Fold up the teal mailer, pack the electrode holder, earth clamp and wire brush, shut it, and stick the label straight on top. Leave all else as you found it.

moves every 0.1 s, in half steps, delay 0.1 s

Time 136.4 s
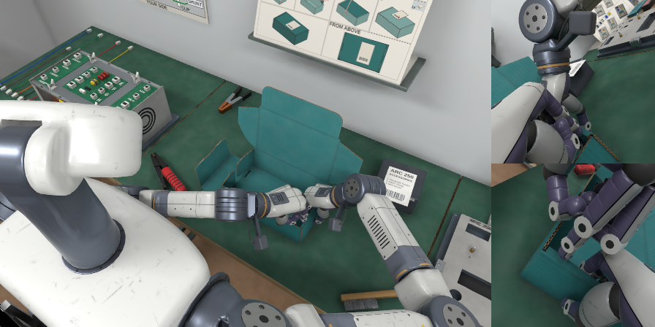C549 R536720386501600500418501557004t515538623i520556624m504556624r487556621l472556609e573663296 L527702376536593512413538468000t521456580i517450625m506457574r490460566l478461560e416698391

Li500503499
Li500504499
Li500504499
Li501505498
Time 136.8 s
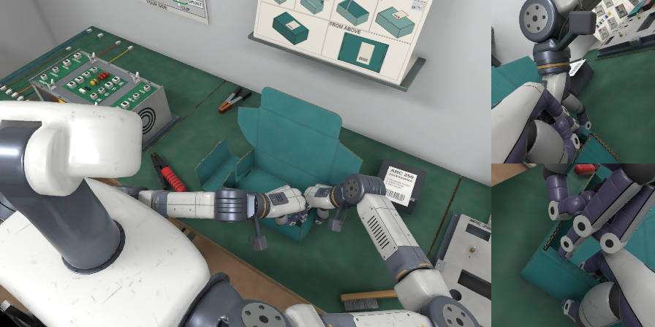C549 R536720386501600500418501557004t515537623i520555624m504556624r487556621l472556609e573664296 L527703376536593512413538468000t521456580i517450625m506457574r490460566l478461560e416699391

R506518498t501519492i500486494m501494497r501495498
R506512498t500507498i500495498m500498499r500498499l500499500 Li500504499
R506504498t500499500i500501500m500501500r500501500l500501500
R506502498t500497500i500503500m500503500r500503500l500503500 L500542506
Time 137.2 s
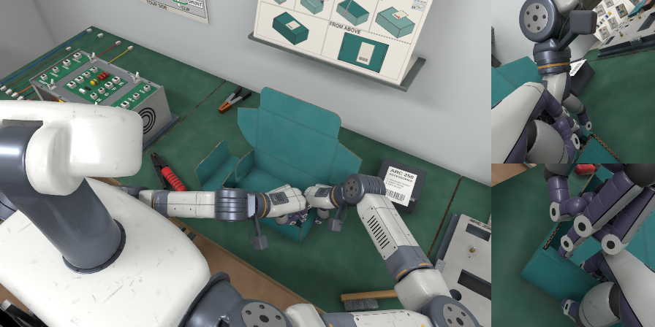C549 R536720386501600500418501557004t515537623i520556624m504557624r488556621l472556609e573664296 L527703376536593512413538468000t521456580i517452624m506457574r490460566l478461560e416699391

R506500500t500495500i500504500m500505500r500505500l500504500 L498540506i500503499
Rt500492501i500508501m500508500r500509500l500509500
Ri501509501m500507500r500508500l500509500
Ri501506501r500505500l501508500 L500540506i501504499
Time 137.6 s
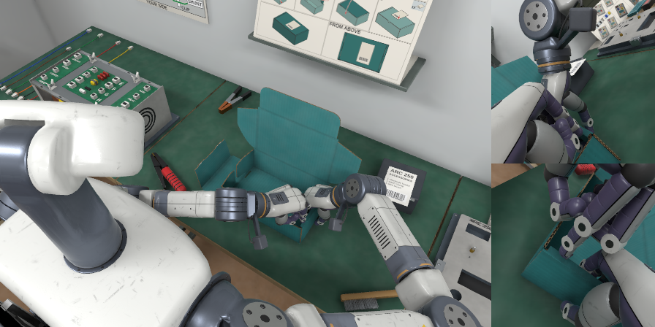C549 R536719386501600499418501557015t515532623i520561624m504562625r487562621l472561609e573663296 L527703376536593512413537468000t521456580i517451625m506457574r490460566l478461560e416699391

Ri501501501m500501501
Ri500499500
Li500503499
L500524504i500504499
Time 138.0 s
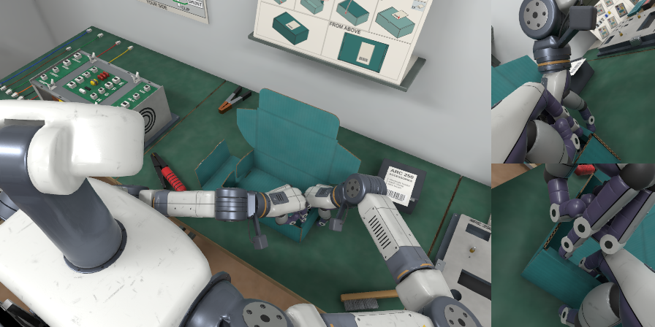C549 R536719386501600499418501557024t514528624i521566625m504566626r487567622l473569609e573663296 L527703376536593512413537468000t521456580i517451625m506457574r490460566l478461560e416699391

L502502504
L504480504
L504460502i501505498
R510498492 L481454519500510504500i500499500
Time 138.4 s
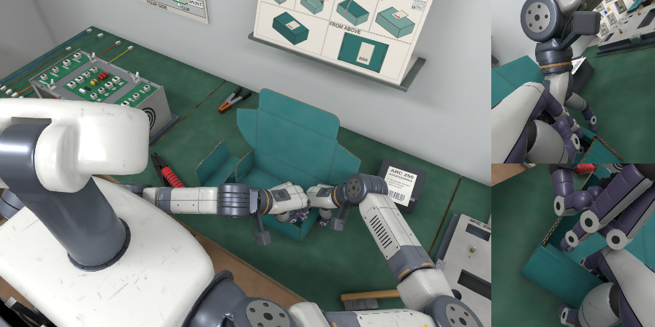C549 R537720386500600499418501557024t514528624i521566625m504566626r487567622l473569609e573663296 L527700377532594511412534467000t521456580i518455624m506457574r490460566l478461560e418698392

R525498479 L452464546498522510500
R535500474 L435472569497530514500e432442585
R537500474 L433474571497532514500i500498501
R527500481m500500499 L433476569499534514500
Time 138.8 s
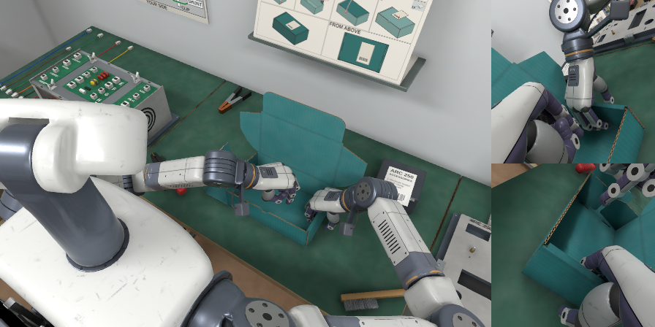C549 R542719382500600499418501557024t514528624i521566625m504567626r487567622l473569609e574662292 L517693387527596506405527482000t521456580i518453624m506457574r490460566l478461560e412690403

L433478567499534512500
R502500498 L437484569498534508500
L441490571498534506500
L441492573498534506500
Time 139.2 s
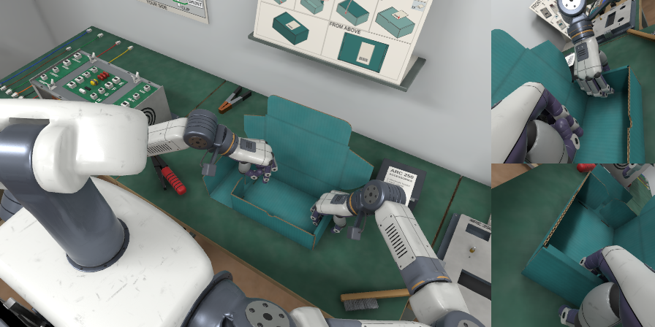C549 R545719380500600499418501557024t514528624i521566625m504567625r487567622l473569609e575661289 L503689401520598500402520506000t521456580i518452625m506457574r490460566l478461560e396677415

L443492569500534506500
L445494567500536506500
L445494567500536506500
L460496548500524504500
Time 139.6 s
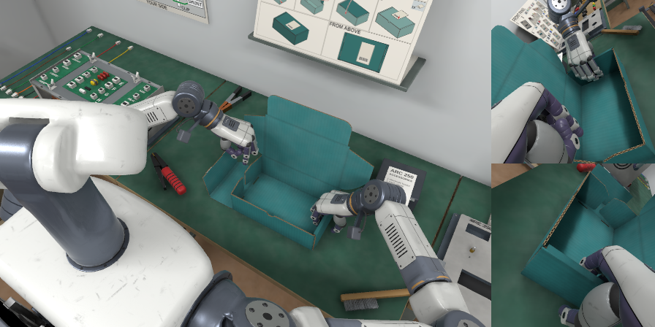C549 R545719380500600499418501557024t514528624i521566625m504567625r487567622l473569609e575661289 L490687416515599495406515531000t521456580i518452625m506457574r490460566l478461560e385667419

L483498521500510502500
hold
hold
hold
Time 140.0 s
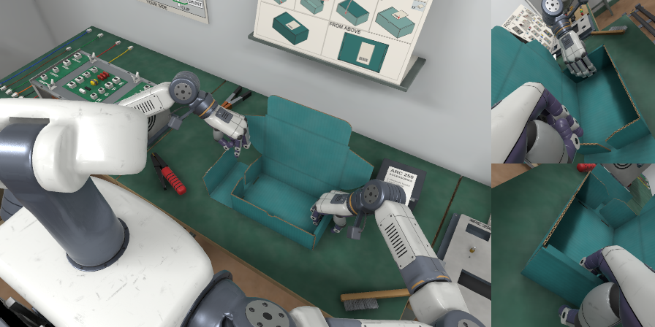C549 R545719380500600499418501557024t514528624i521566625m504567625r487567622l473569609e575661289 L487686420513599494409514538000t521456580i518452625m506457574r490460566l478461560e383665420

hold
R498500500
R498500498 L498502498
R498500498
hold
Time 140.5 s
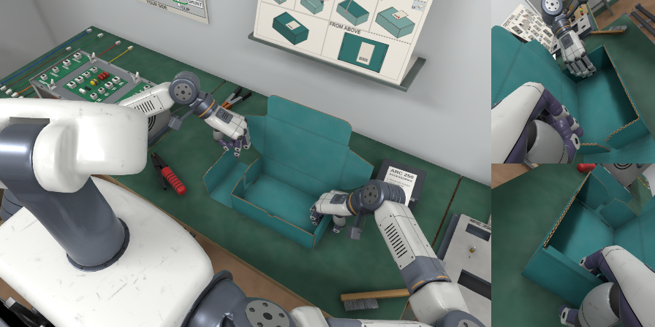C549 R545719380500600499418501557024t514528624i521566625m504567625r487567622l473569609e575661289 L487687420513599494409514538000t521456580i518452625m506457574r490460566l478461560e383665420

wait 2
Lt500500504i499495501m500500501
Lt499503520i498479504m499499514r500501507l500501502
Lt496522540i500464504m498482538r499495531l500502519
Lt495546540i503455501m498451548r498464553l498485542
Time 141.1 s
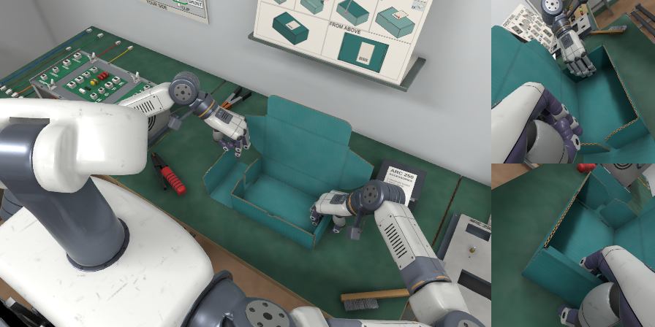C549 R545719380500600499418501557024t514528624i521566625m504567625r487567622l473569609e575661289 L486687420513599494409514538000t521456586i517446626m506457577r490460568l478461560e382665420

Lt496550524i504463496m499441535r496436546l494450545
Lt498537505i504476495m500453514r497439524l494437525
Lt499518498m500480501r501469504l496448501
Lt499508498m500492499r501488498
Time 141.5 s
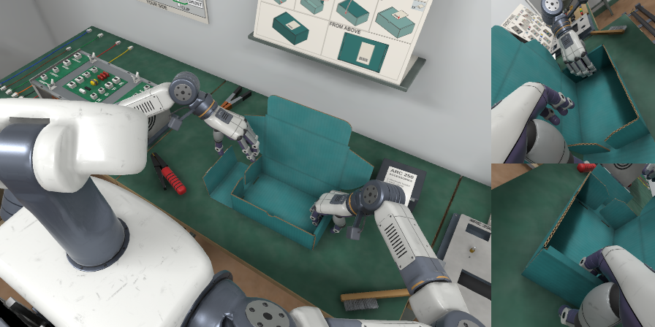C549 R545719380500600499418501557024t514528624i521566625m504567625r487567622l473569609e575661289 L487687420513599494409514538088t516504625i520402626m504401626r486406623l473421610e382665420

Lm500497500r501495499l500491495
R500496500t501494500i500506500m500505500r500506500l500506500 L498502502t500493501i500501500m500505500r500502499l500503502
R498462502500498500500t501487500i500513500m500513500r500512500l500511500e508480504 L492504506500504500500t500484501i500509500m500512500r500511500l501510505
R494424504500496500500r500512500e512468509 L482508509500506500500t500484501r500512500l500510505
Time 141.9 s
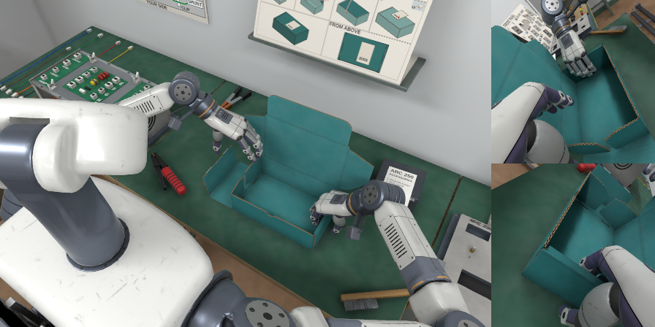C549 R545719380500600499418501557026t515527624i521567625m504567625r487568622l473570609e575661289 L486687420513599494409514538096t515511623i521400626m504395625r487395622l472398604e382665420

R480408511502496504500l500507500e511470514 L478510511500506500500t500487500m500512500r500512500l500509504
R463414518504496508500l500504500e507478518 L477512513500506500500t500487500i500506499m500512500r500512500l500511502
R443440531506498508500 L477512513500506502500t500486500i500509499m500512500r500512500l500512501
R428466541506500510500 L477514513500506502500t500487500i500510500m500512500r500512500l500512500
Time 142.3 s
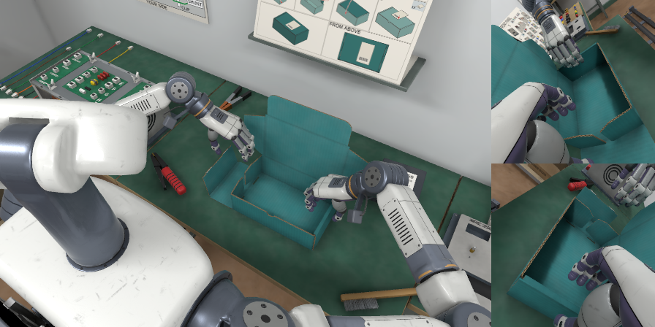C549 R540701382498600501416497555049t515515624i521579625m504580625r487580622l472581609e577655291 L482689422513599494410514542067t515492624i521409626m504411625r488411622l472411609e380665419

R418490550504502510500 L479512513500506500500t500490500i500511500m500512500r500512500l500510500
R416502552506502510500 L479512515502506500500t500491500i500512500m500512500r500512500l500511500
R416508552506502510500 L479512513502506502500t500492500i500512500m500512500r500512500l500506500
R416508552506502510500 L478512511500506502500t500498500i500512500m500505500r500505500l500505500
